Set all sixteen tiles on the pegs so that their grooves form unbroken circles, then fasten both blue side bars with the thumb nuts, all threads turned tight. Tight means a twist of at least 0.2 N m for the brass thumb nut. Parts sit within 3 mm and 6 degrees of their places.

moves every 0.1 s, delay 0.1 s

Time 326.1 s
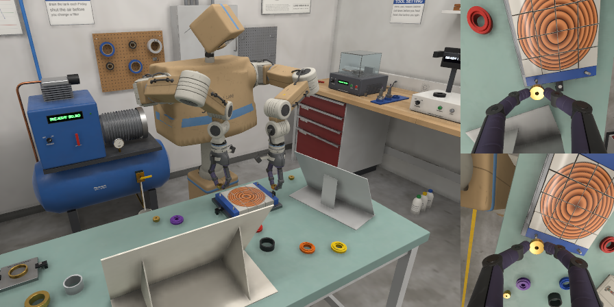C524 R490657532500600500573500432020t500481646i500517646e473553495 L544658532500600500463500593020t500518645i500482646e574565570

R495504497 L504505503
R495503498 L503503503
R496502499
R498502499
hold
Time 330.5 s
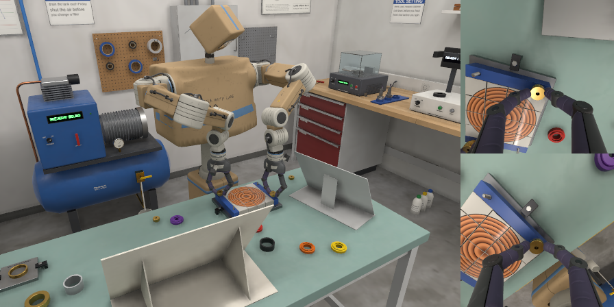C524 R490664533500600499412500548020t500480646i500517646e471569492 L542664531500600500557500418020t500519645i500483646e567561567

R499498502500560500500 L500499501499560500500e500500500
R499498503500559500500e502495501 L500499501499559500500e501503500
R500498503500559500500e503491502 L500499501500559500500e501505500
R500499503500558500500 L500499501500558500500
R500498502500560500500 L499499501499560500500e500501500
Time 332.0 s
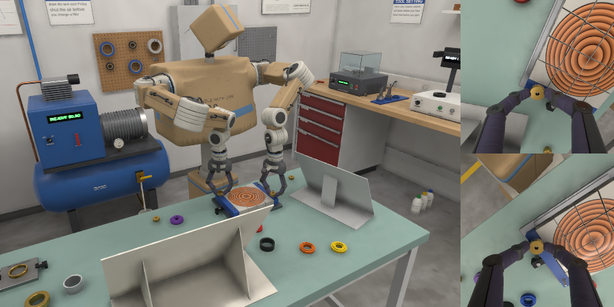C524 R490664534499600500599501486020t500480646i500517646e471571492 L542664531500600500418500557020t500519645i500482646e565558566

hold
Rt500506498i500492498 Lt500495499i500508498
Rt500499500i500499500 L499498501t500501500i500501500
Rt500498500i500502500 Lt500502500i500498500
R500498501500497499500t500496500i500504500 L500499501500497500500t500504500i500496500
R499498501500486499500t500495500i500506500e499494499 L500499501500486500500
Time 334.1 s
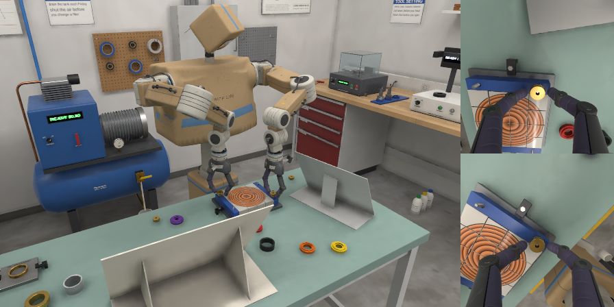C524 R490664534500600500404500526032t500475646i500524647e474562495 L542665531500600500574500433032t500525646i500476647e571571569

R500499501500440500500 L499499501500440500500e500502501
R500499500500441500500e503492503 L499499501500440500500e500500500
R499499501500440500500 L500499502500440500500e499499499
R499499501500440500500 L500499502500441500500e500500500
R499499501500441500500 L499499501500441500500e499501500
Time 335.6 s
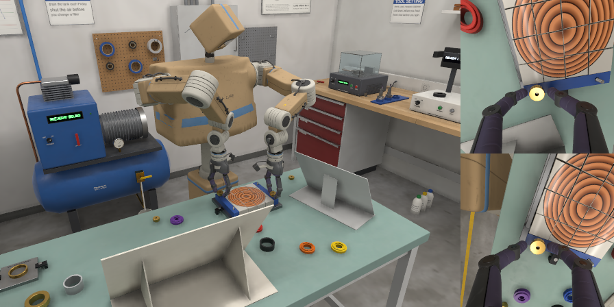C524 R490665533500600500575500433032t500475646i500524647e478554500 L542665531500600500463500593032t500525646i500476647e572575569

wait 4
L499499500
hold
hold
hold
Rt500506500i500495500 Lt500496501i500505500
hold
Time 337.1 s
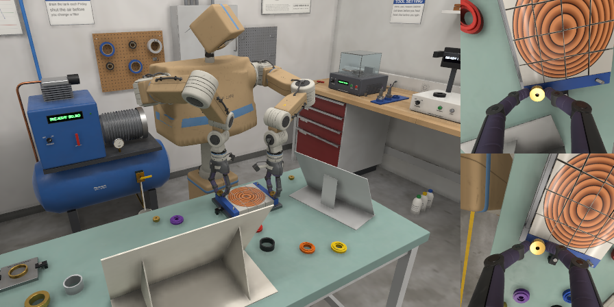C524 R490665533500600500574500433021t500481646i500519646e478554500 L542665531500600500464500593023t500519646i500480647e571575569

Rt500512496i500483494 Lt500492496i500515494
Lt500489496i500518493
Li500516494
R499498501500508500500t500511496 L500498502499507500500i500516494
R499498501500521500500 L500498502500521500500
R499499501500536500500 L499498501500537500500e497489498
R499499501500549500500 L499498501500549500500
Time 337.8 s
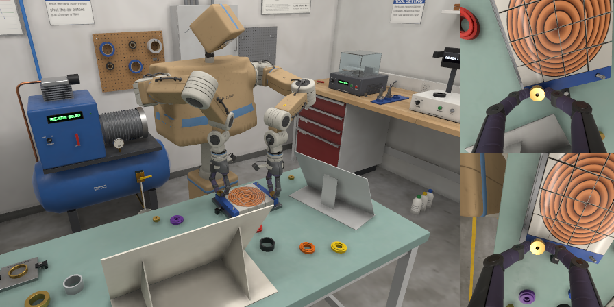C524 R490665533500600500559500419019t500482646i500519646e477555499 L542665531500600500484500599020t500519646i500482646e571573569

R499498501500557500500e497505497 L500498501500556500500
R499498501500558500500 L500498501500558500500
R499499501500558500500 L500498501499558500500e495484497
R499499501500559500500 L499498501500559500500
R499499501500560501500 L499498501500560500500
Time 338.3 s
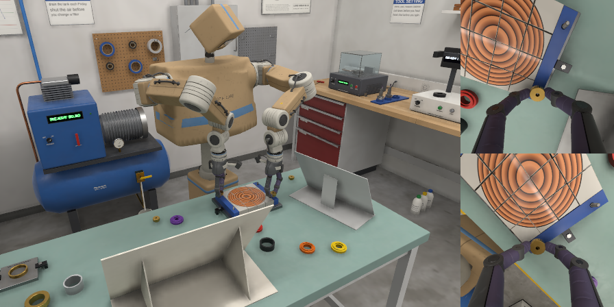C524 R490665533500600500459500409019t500482646i500519646e476558497 L542665531500600500577500563020t500519646i500482646e569565567

R499498502500559500500 L499498500500559500500
R499498502500560500500e497505498 L499498500500560500500
R499498502500560500500 L499498501500560500500e496496499
R499498502500559500500 L499497501500559500500e500500500
R499498502500559500500 L499498500500559500500e502501500
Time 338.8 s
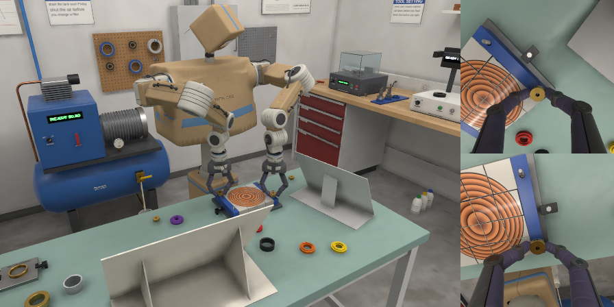C524 R490665533500600500400500506019t500482646i500518646e474561495 L542665531501600500587500450020t500519646i500482646e567561567

R499498502500560500500 L499498500500560500500e502503500
R499498502500559500500 L498497500500559500500
R500498502501560500500 L498498500500559501500e499498499
R499498502501559500500 L498498501500559501500e500501500
R500499502500560500500 L498498501499560500500e503504501
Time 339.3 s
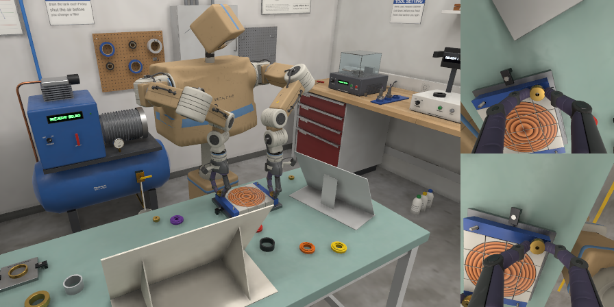C524 R490665533500600500450500587019t500482646i500518646e473565493 L542665531500600501507501400020t500519646i500482646e567561567

R500498502500560501500 L498498501499561500500
R500498502500559500500 L498497501500560500500e498499499
R500498502500559500500 L498497501500559500500e501501500
R500498502500560500500 L498498501500560500500e501503500
R500498502500558500500 L498498502500558500500e500502500
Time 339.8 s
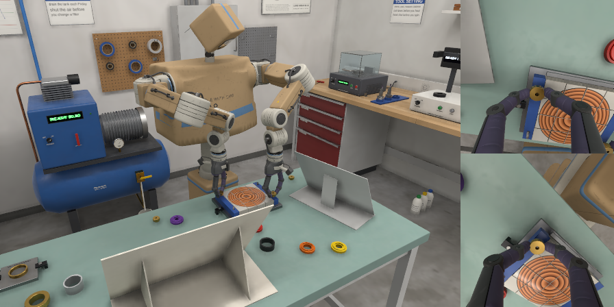C524 R490665533500600500555500583019t500482646i500518646e472568492 L542665531501600500413500450020t500518646i500482647e567561567

R500498501500558500500 L499498502500558500500e500500500
R500498501500557500500 L499498502500557500500e500500500
R500498501500548500500 L499498502501548500500
R500498501500538500500 L499498501501538500500
R499498501500524500500 L499497502500523500500
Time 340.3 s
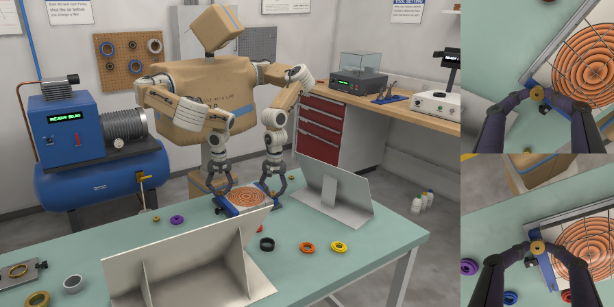C524 R490665533500600500600500501019t500482646i500518646e470571491 L542665531501600500410501544020t500518646i500482647e565560566

L499497502500511501500
R500498501499502500500
hold
hold
Rt500506498i500492497 Lt500495498i500509497
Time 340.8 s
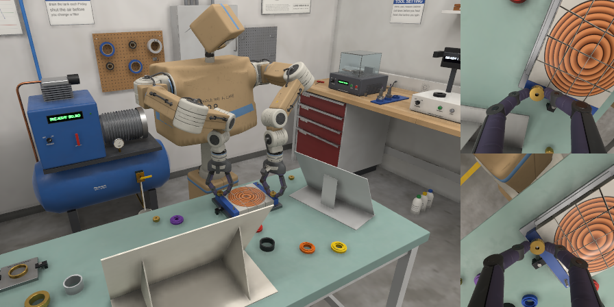C524 R490665533500600500599500486019t500482646i500518647e471572492 L542665531500600500418500557020t500518646i500481647e565559566

R499497501t500501500i500499500 Lt500501500i500501500
Rt500498500i500502500 Lt500502500i500498500
R500498501500498500500t500496500i500504500 L500497501500497500500t500504500i500496500
R500498501500486500500t500494499i500505499 L500498501500485500500t500505500i500496499
R499499501500471500500e500494499 L500499501500471499500i500496499
R499499501500457500500 L500499501500457499500i500498500
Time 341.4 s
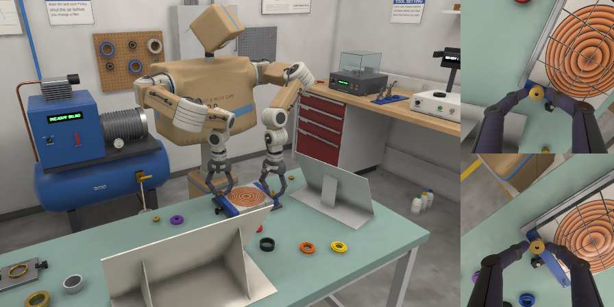C524 R490665533500600500600500501030t500476646i500523646e471570492 L542665531500600500410500544030t500523646i500477647e566560567

R500499502500447500500i500501500 L500499502499447500500t500501500
R500499502500442500500 L500499502499442500500
R499499501500442500500e501492501 L500499501500442500500
R499498501500440500500 L500499501500440500500
R499498501500441500500 L499499501500442500500
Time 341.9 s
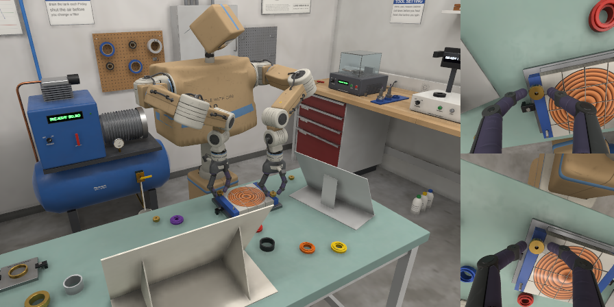C524 R490665533500600500553500585033t500474646i500525646e472567493 L542665531500600500415500448033t500525646i500475647e570568568

R500499501500441500500 L499499501500441500500
R499499501500441500500 L500499502500441499500e500507501
R499499501500440500500 L500499502500440499500e497500498
R500499501500440499500 L499499501500440500500
R500499501500440499500e503492503 L499499501500440500500e499501500
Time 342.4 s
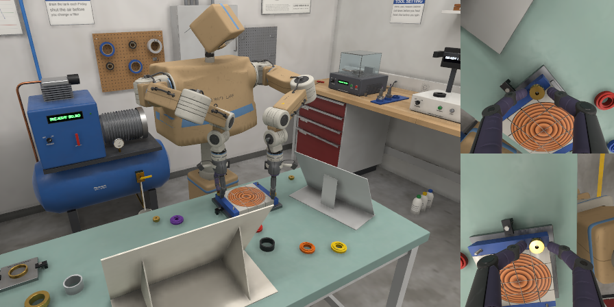C524 R490665533500600500449500586033t500474646i500525646e473565493 L542665531501600500507500400033t500525646i500475647e571572569

R500498501499440500500 L500499501500440500500e498497499
R499499502500441500500 L500498501500441500500e498499498
R499499502500441500500 L499498502500441500500e500501501
R499499500500441500500 L499499501500441500500e499501500
R500499501500442499500 L500499501500442500500e500501501
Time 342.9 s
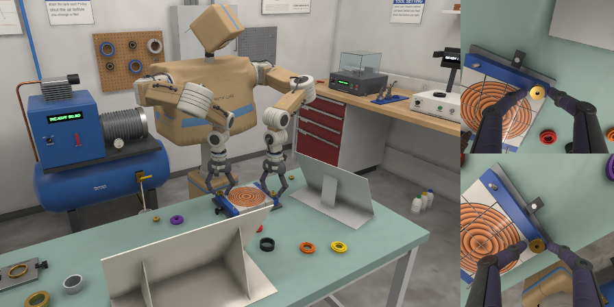C524 R490665533500600500402500482033t500474646i500525646e475560496 L542665531500600500596500472033t500525646i500475647e571571569

R500499501500441499500 L500499501500441500500e500500501
R499499501500440500500 L500499502500440500500e500501500
R499498501500441500500 L499499502500441500500e500500501
R499498501500440500500 L499499501500440500500e499500500
R499499501500440500500 L499499501500440500500e499499500
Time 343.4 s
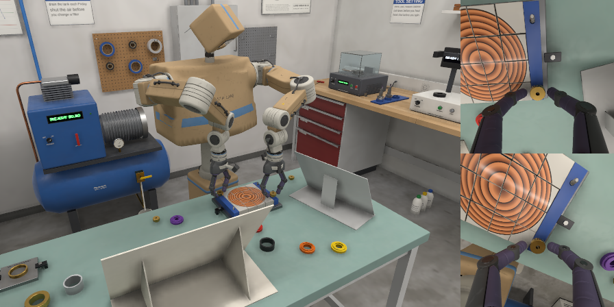C524 R490665533500600500461500408033t500474646i500525646e476557498 L542665531500600500576500565033t500525646i500475647e571571569

R500499501500441499500 L500498501500441500500e500501500
R500499501500443499500 L500498501499443500500e501502500
R500499501500447500500 L500499501499447500500e500501499
R499499501500457500500 L499499501500456500500
R499499501500469500500 L499499501500469500500
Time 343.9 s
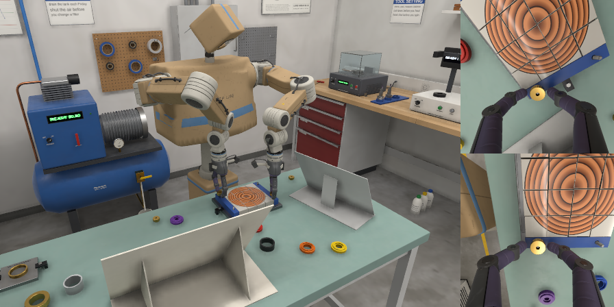C524 R490665533500600500559500419033t500474646i500525646e478554500 L542665531500600500484500599033t500525646i500475647e571572569

R500499501500483500500 L499499502500484500500
R500498501 L500498501500495500500
hold
hold
Rt500504500i500496500 L499499502t500495500i500505500
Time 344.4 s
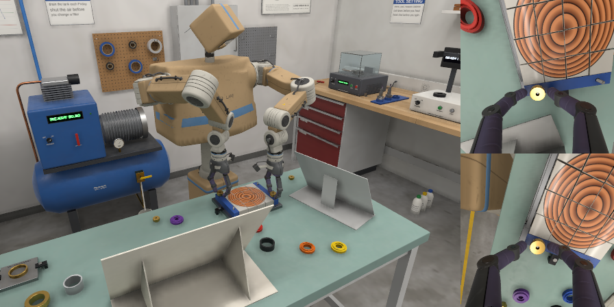C524 R490665533500600500575500433033t500474646i500525646e478554500 L542665531500600500463500593033t500525646i500475647e571573569

hold
Rt500504500i500496500 Lt500495500i500506500
Rt500504500i500496500 Lt500495500i500506500
Rt500504500i500496500 Lt500499500i500501500
Rt500504500i500501500 Lt500496498i500507497
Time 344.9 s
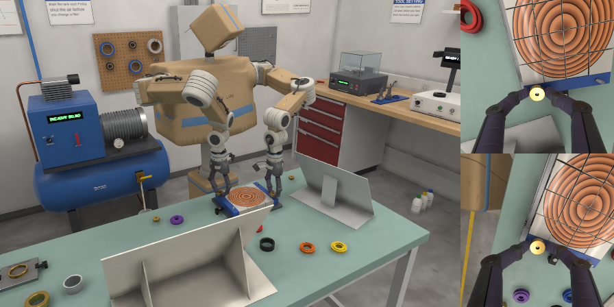C524 R490665533500600500574500433022t500481646i500520647e478554500 L542665531500600500464500593022t500520646i500480647e571573569

Rt500501500i500498500 Lt500492497i500513495
Rt500504498i500491497 Lt500489496i500517493
Rt500508497i500484495 Li500516494
Rt500510496i500484494 Li500516494
R499499501500502500500t500510496i500484494 L499498501500502500500
R499499501500514500500 L499498501500514500500
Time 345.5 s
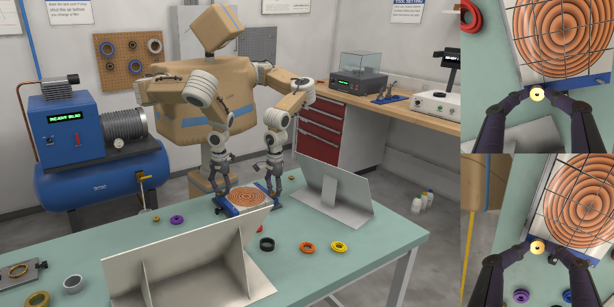C524 R490665533500600500574500432020t500482645i500518646e478554500 L542665531500600500465500594020t500519646i500482646e571573569

R499499501500529500500 L499498501500529500500
R499499501500543500500t500510497 L500498501500543500500
R499499501500553500500 L500498501499553500500e497485497
R499499501500558500500 L499498501499558500500
R499499501500559500500e498506498 L499498501500559500500
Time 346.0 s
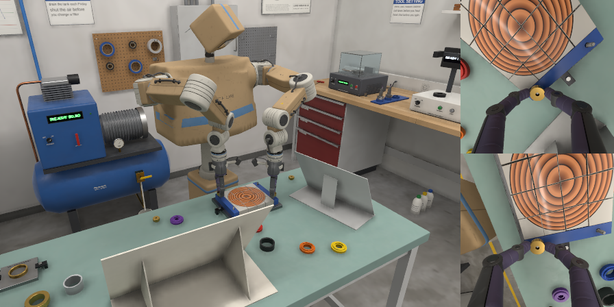C524 R490665533500600500503500400019t500482646i500518646e476557497 L542665531500600500543500591020t500519646i500482646e570567568

R499499501500560501500 L499498501500560500500
R499499502500560501500 L499498501500560500500
R499499502500560500500 L499498500500560500500
R499499502500560500500 L499498500500560500500
R499499502500559500500e499505498 L499498501500559500500e498497500
